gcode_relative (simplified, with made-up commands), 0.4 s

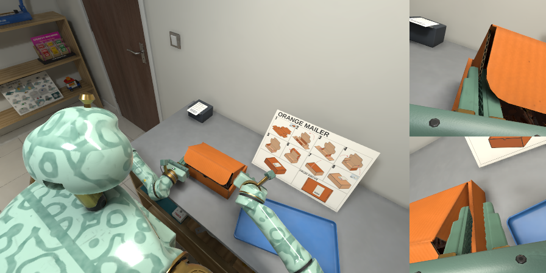R 522 -176 981, 74 26 -62, 8 -95 -31, 16. L 501 118 924, 100 5 1, 5 -100 8, 2. Base. Camera 51 -277 1657, 58 40 -71, 59 -81 2

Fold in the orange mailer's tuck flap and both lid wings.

T1 G91 G1 X34.5 Y72.3 Z16.5 A15.6 B30.6 C17.9 S16.0
T2 G91 G1 X0.0 Y0.0 Z0.0 A0.0 B0.0 C0.0 S0.4
